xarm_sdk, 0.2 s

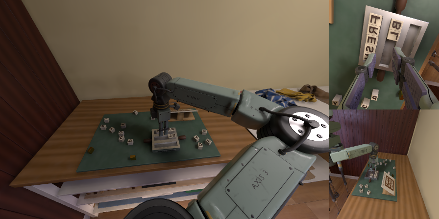R 612 -39 95, 0 0 -100, -97 -23 0, 31. Base. Camera 241 -10 514, 78 -9 -62, -11 -99 0
arm.set_servo_cartesian([611.8, -39.1, 94.8, -179.8, 0.0, -76.8])
arm.set_gripper_position(219)
base.move(0.0, 0.0, 0.0)

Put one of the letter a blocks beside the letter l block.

arm.set_servo_cartesian([627.2, 7.4, 99.8, -179.8, 0.0, -56.3])
base.move(0.1, 0.0, 0.0)
